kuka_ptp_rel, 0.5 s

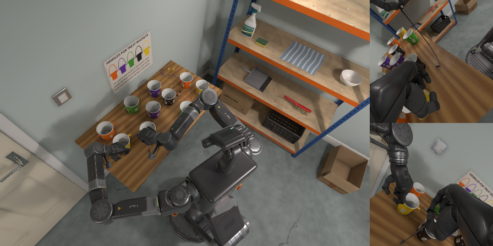R joints 111 -6 -91 103 52 -84 94, 399 197 1099, 29 11 -95, 89 33 31, 0, tips 18 36 106, 19 54 108, 6 45 63, -11 43 56, -22 42 51. L joints 83 66 -82 86 122 -79 -71, 443 326 962, -5 0 -100, -4 100 0, 11, tips 18 -28 106, 17 -66 108, 6 -44 74, -10 -41 66, -21 -40 59. Torso joints 300. Base. Camera -107 375 2143, 38 -36 -85, -60 -80 7

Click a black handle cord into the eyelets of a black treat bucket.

R: PTP_REL {A1 -1.77, A2 0.89, A3 -1.70, A4 -6.95, A5 -1.09, A6 5.82, A7 -5.39}
L: PTP_REL {A1 -0.08, A2 0.02, A3 -0.03, A4 0.02, A5 -0.01, A6 0.08, A7 -0.06}
L: GRIP(10.6)
